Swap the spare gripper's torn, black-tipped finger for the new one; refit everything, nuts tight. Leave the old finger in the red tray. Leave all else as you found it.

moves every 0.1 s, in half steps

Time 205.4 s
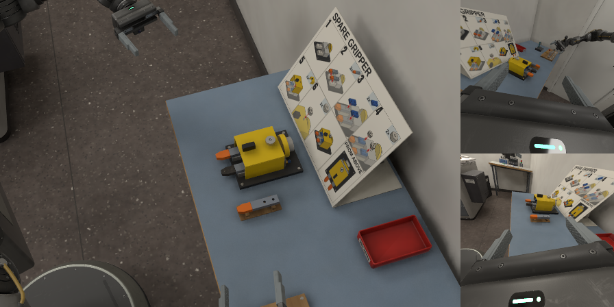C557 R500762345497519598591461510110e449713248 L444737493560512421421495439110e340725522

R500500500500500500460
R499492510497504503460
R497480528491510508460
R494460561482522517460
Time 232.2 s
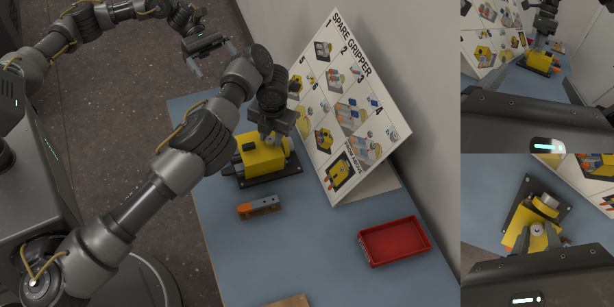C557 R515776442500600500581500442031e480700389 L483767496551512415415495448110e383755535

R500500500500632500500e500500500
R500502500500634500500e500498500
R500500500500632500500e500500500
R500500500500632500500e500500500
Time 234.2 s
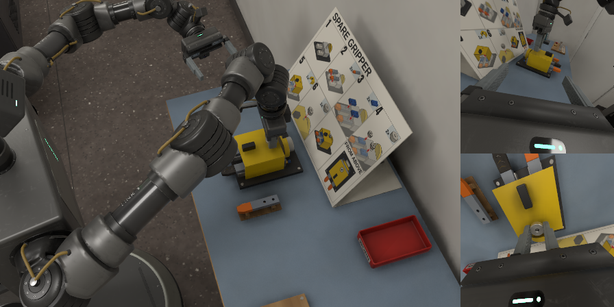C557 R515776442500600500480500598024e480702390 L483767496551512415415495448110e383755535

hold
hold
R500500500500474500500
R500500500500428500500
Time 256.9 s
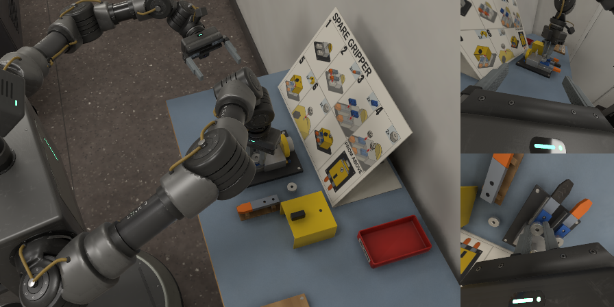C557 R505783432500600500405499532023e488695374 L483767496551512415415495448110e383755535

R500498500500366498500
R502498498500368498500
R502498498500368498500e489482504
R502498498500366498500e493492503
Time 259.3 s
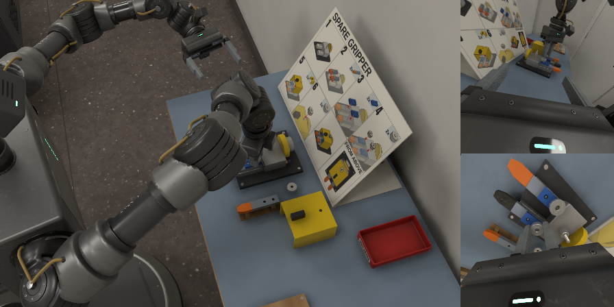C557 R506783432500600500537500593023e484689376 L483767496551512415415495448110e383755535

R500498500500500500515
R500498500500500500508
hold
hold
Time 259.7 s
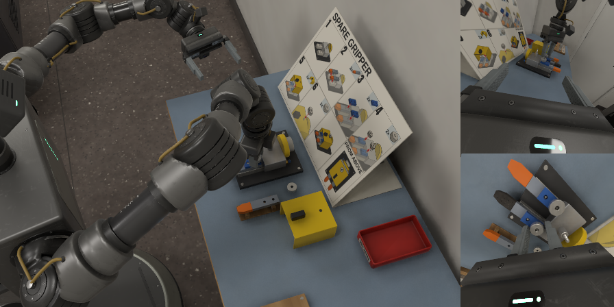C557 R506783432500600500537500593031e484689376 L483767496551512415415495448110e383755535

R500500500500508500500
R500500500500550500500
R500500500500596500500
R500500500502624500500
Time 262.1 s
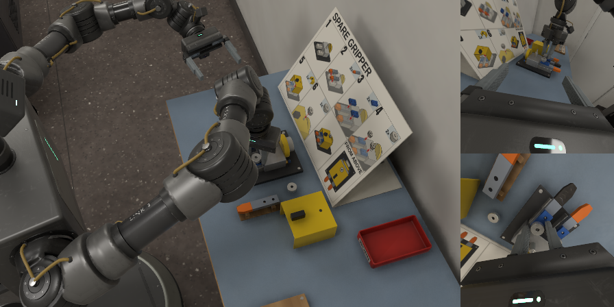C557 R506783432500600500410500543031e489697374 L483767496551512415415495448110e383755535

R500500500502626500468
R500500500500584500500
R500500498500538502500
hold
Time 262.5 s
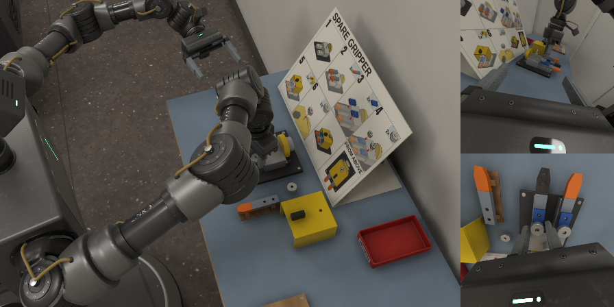C557 R506783432500600500440500580031e490699374 L483767496551512415415495448110e383755535

hold
hold
hold
hold
R500500500500492500500e496490501
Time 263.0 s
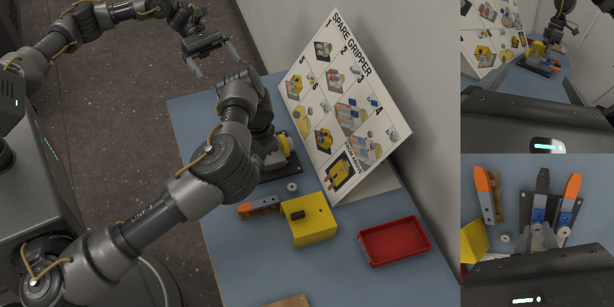C557 R506783432500600500440500580023e490699374 L483767496551512415415495448110e383755535

R500500500500452500500
R500500500500406500500
R500500500500376498500
R500500498500368498500e483468504
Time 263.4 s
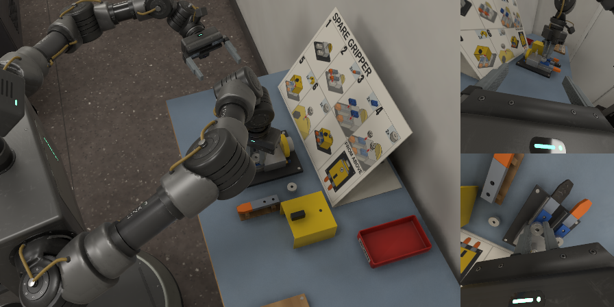C557 R505783432500600500405500531023e488695374 L483767496551512415415495448110e383755535

R500500498500368498500
R500500498500366498500
R500500498500368498500
R502500498500368498500e493490505
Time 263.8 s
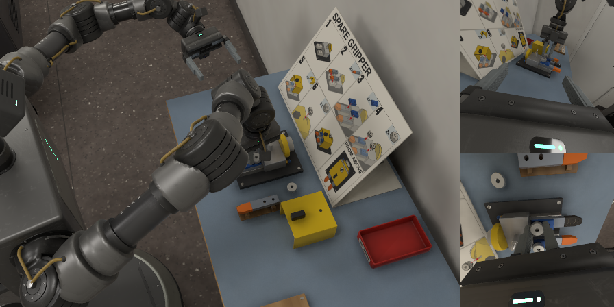C557 R505783432499600500415500447023e485690375 L483767496551512415415495448110e383755535

R502500498500368498500e500498502
R502500498500368498500e500500500
R502500498500368498500e500500500
R502500500500366498500e500502498
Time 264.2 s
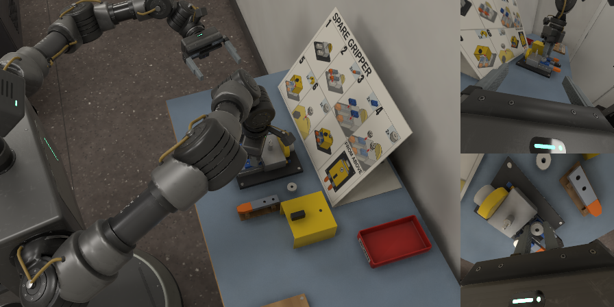C557 R505783432499600500486500401023e485689376 L483767496551512415415495448110e383755535

R502500500500366498500e500500498
R502500500502368498500e500498498
R502500500502368498500e500498498
R502500500502368498500e502500498
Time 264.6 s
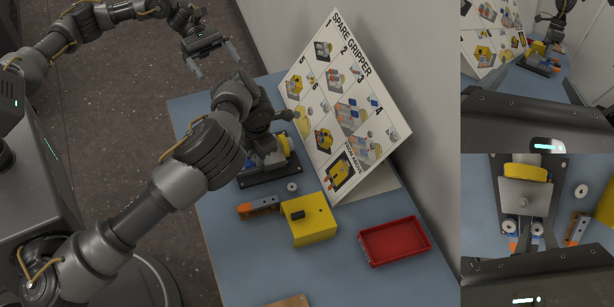C557 R505783432500600500567500426023e484689376 L483767496551512415415495448110e383755535

R502500500502366500500e503502497
R502500500500366500500e502502498
R502500500500366500500e500498500
R502500502500368500500e500500500
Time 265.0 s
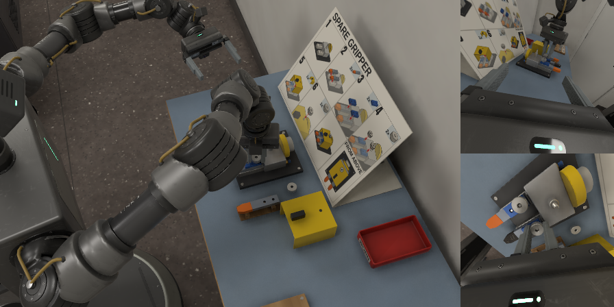C557 R505783432500600500600500506023e485689376 L483767496551512415415495448110e383755535

R502500502500368500500e500500498
R502500502500368500500e498498500
R500500502500368500500e498496500
R500500502500376500500
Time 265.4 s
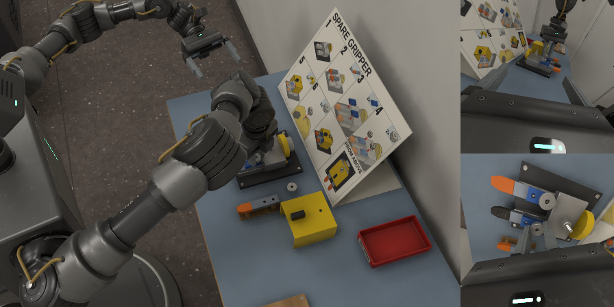C557 R506783432500600500560500580023e484689376 L483767496551512415415495448110e383755535

R500500502500416500500
hold
R500500500500492500500
hold
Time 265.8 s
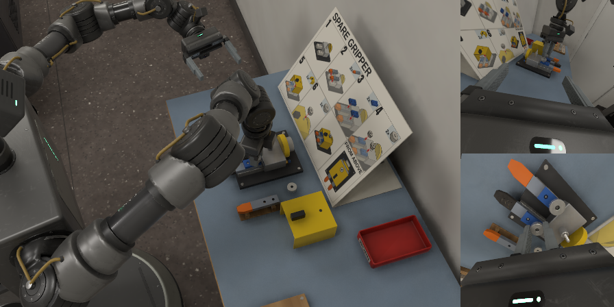C557 R506783432500600500537500593023e483688376 L483767496551512415415495448110e383755535

hold
R500500500500500500515
R500500502500500500508
hold
R500500500
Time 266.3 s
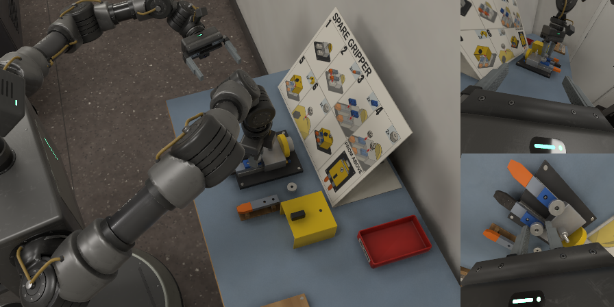C557 R506783432500600500537500593032e483688377 L483767496551512415415495448110e383755535

R500500498500526500500
R500500498500574500500
R500500500502614500500
R500500500502630500500
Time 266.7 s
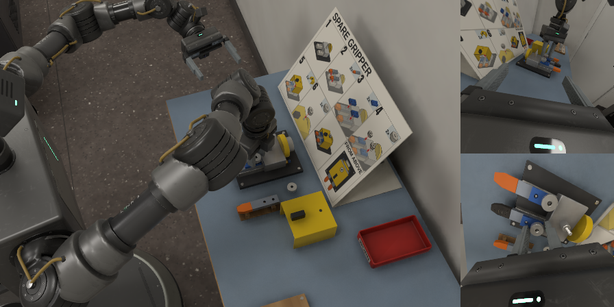C557 R506783432500600500570500572031e485690376 L483767496551512415415495448110e383755535

R500500500500632500500
R500500500500632500500
R498500500500634500500
R498500498500632500500e509518498
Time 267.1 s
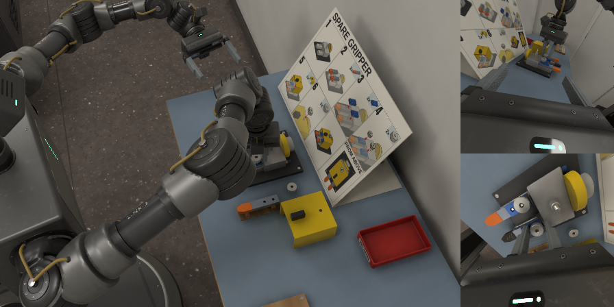C557 R505783432500600500600500491031e489696374 L483767496551512415415495448110e383755535

R500500498500632502500e502508500
R500498500500632500500e500502502
R500498500500634500500e500500500
R500500500500632500500e502504500
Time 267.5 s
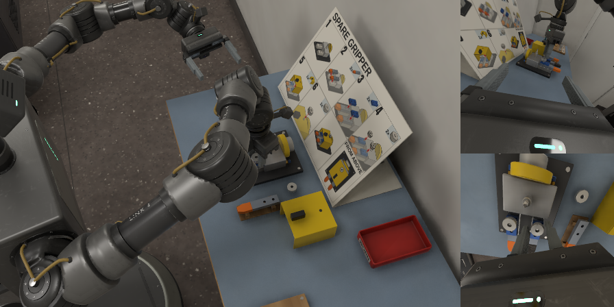C557 R505782432500600500557500418031e489697374 L483767496551512415415495448110e383755535

R500502498500630500500e500500500
R500500500500632500500e498496500
R500498500500632500500e498496500
R498498502500634500500e500502500
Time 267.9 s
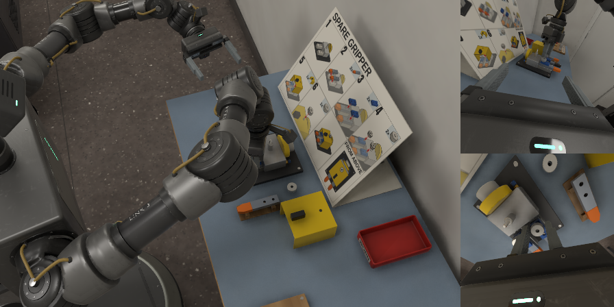C557 R506782432500600500474500403031e489697374 L483767496551512415415495448110e383755535

R498500500500634500500e500500500
R500502498500634500500e500500500
R500500498500632500500e500500500
R500500500502632500500e502504500
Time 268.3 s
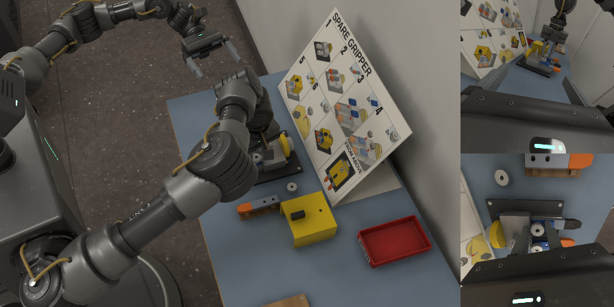C557 R506783432500600500409500458031e489697374 L483767496551512415415495448110e383755535

R500498500502634500500e502502498
R500500500500632502500e500502500
R500500500500632502500e498496502
R500500500500632500500
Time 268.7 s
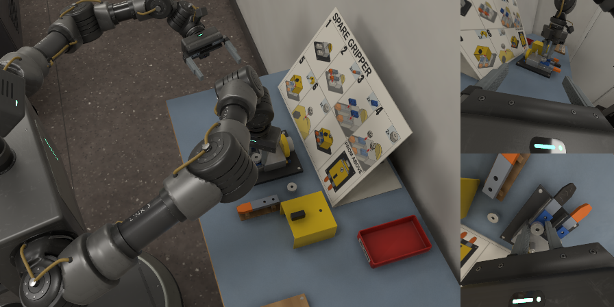C557 R506783432500600500410500543031e489697374 L483767496551512415415495448110e383755535

R500500500500608500468e505508497
R498500498500562500500
hold
hold
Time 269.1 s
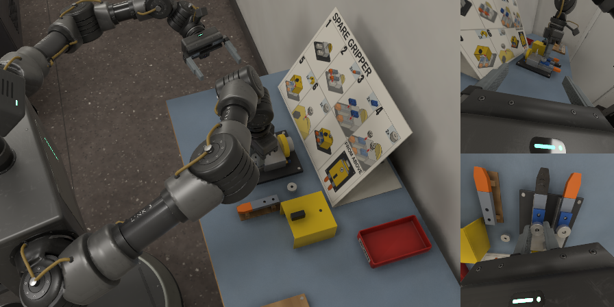C557 R506783432500600500441500581024e490698374 L483767496551512415415495448110e383755535

hold
hold
R500498500500472500500
R500498500500426500500
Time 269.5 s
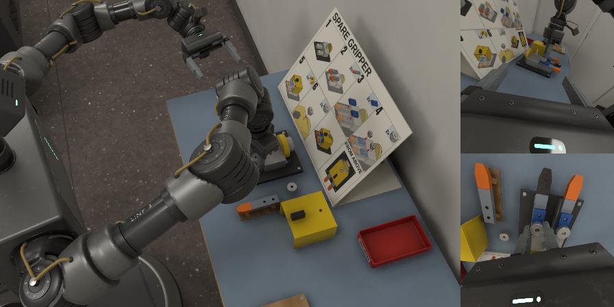C557 R506783432500600500432500574024e490698374 L483767496551512415415495448110e383755535

R500498500500388500500
R500498500500372500500e485470503
R500498498500366500500
R500498498500368500500
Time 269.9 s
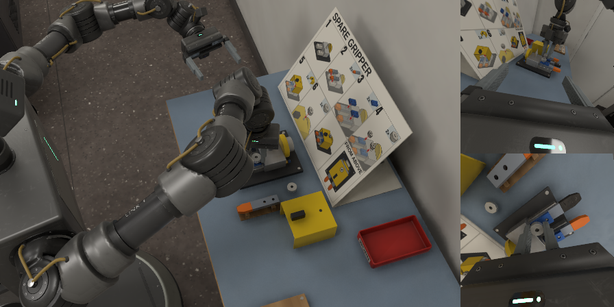C557 R505783432500600500400500499024e487694375 L483767496551512415415495448110e383755535

R500498498500366500500e480468506
R500498498500368500500e485478505
R502498498500366498500e493490503
R502498498500368498500e498498500
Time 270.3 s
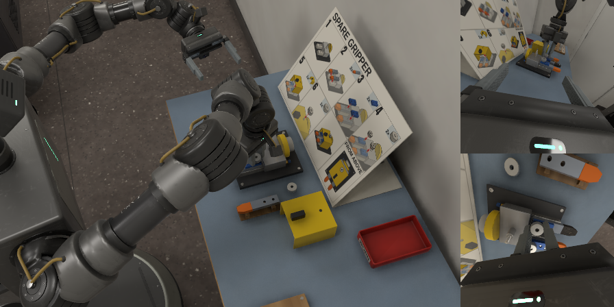C557 R505783432500600500437500422024e485690376 L483767496551512415415495448110e383755535

R502498498500368498500e498496502
R502498498500368498500e498496502
R502498500500368498500e500498498
R502498500500368498500e500500500
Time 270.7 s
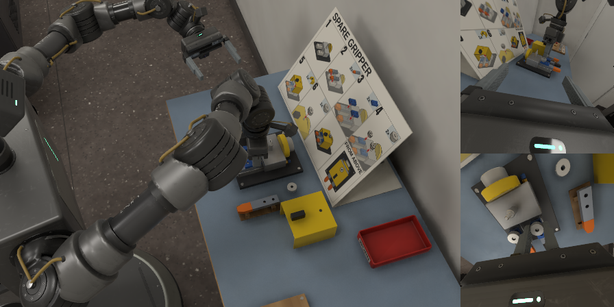C557 R505783432500600500520500402024e485689376 L483767496551512415415495448110e383755535

R502498500500368498500e500500500
R502498500502368500500e500498500
R502498500502368500500e500498498
R502498500502368500500e502500498
